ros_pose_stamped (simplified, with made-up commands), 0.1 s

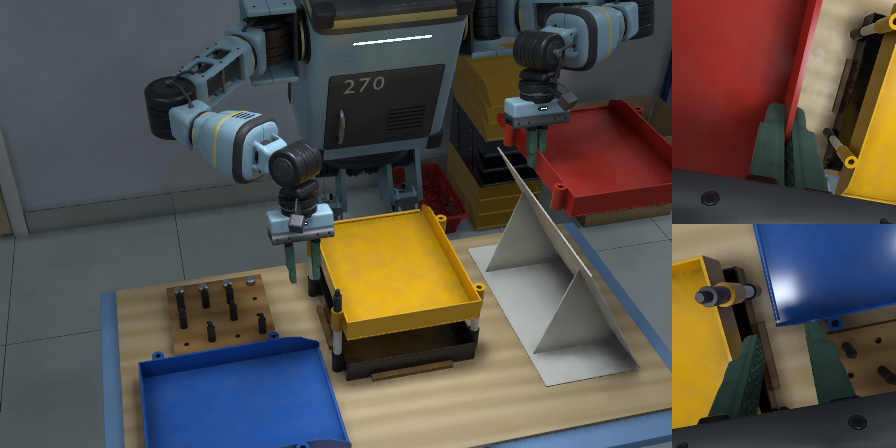R 582 -290 219, 26 0 -97, 0 -100 0, 32. L 497 177 337, 26 0 -97, 0 -100 0, 3. Base. Camera 1759 -515 1240, -77 19 -60, 23 97 0
right_pose: {position: {x: 0.5824, y: -0.2896, z: 0.2189}, orientation: {x: 0.991, y: 0.001, z: 0.130, w: 0.000}}
right_gripper: {position: 0.0316}
left_pose: {position: {x: 0.4972, y: 0.1768, z: 0.3366}, orientation: {x: 0.992, y: 0.000, z: 0.130, w: 0.002}}
left_gripper: {position: 0.0027}
base: {forward: 0.0000, left: 0.0000, turn_left: 0.000}

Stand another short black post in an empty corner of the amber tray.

right_pose: {position: {x: 0.5575, y: -0.3152, z: 0.1822}, orientation: {x: 0.992, y: -0.017, z: 0.129, w: 0.001}}
left_pose: {position: {x: 0.4970, y: 0.1772, z: 0.3380}, orientation: {x: 0.991, y: 0.000, z: 0.130, w: -0.005}}
left_gripper: {position: 0.0003}
base: {forward: 0.0000, left: -0.0001, turn_left: 0.000}
